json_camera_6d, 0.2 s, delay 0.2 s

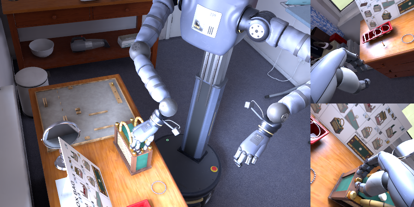R -56 190 1359, -13 70 70, -86 27 -43, 16, tips 14 31 125, 23 61 125, 6 62 126, -10 41 65, -22 40 58. L 324 211 1207, -9 74 66, 73 -40 55, 21, tips 15 -29 125, 24 -65 125, 6 -65 125, -10 -40 66, -21 -39 59. Base. Camera 1202, 9 -74 -67
{"right": {"position": [-0.056, 0.190, 1.359], "rotation": [0.491, 0.660, -0.569, -0.862, 0.274, -0.426], "gripper": 0.016, "thumb": [0.014, 0.031, 0.125], "index": [0.023, 0.061, 0.125], "middle": [0.006, 0.062, 0.126], "ring": [-0.010, 0.041, 0.065], "little": [-0.022, 0.040, 0.058]}, "left": {"position": [0.324, 0.211, 1.207], "rotation": [-0.677, -0.537, 0.504, 0.730, -0.401, 0.553], "gripper": 0.021, "thumb": [0.015, -0.029, 0.125], "index": [0.024, -0.065, 0.125], "middle": [0.006, -0.065, 0.125], "ring": [-0.010, -0.040, 0.066], "little": [-0.021, -0.039, 0.059]}, "base": [0.000, 0.000, 0.000]}

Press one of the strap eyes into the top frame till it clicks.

{"right": {"position": [-0.054, 0.193, 1.363], "rotation": [0.478, 0.664, -0.575, -0.869, 0.265, -0.417], "gripper": 0.016, "thumb": [0.014, 0.031, 0.125], "index": [0.023, 0.061, 0.125], "middle": [0.006, 0.062, 0.126], "ring": [-0.010, 0.040, 0.066], "little": [-0.021, 0.039, 0.060]}, "left": {"position": [0.324, 0.211, 1.207], "rotation": [-0.677, -0.537, 0.504, 0.730, -0.401, 0.553], "gripper": 0.021, "thumb": [0.015, -0.029, 0.125], "index": [0.024, -0.065, 0.125], "middle": [0.006, -0.065, 0.125], "ring": [-0.010, -0.040, 0.065], "little": [-0.021, -0.039, 0.059]}, "base": [0.000, 0.000, 0.000]}
